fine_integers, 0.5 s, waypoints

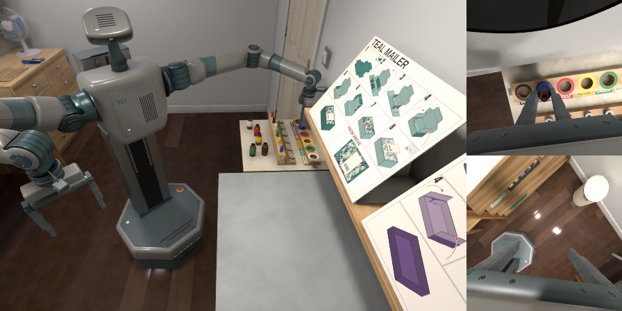R 436 -372 236, 0 0 -100, 0 -100 0, 128. L 470 753 62, 0 0 -100, 75 -66 0, 31. Base. Camera 1061 -334 856, -55 51 -66, 68 73 0
43612,-37165,23551,-31411,7,24,12800,46996,75339,6233,28654,12862,15,3144,0,0,0

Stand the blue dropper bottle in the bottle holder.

43582,-37236,23537,-31407,7,42,12800,46933,75216,5851,28705,12878,60,4744,-13,5,-2
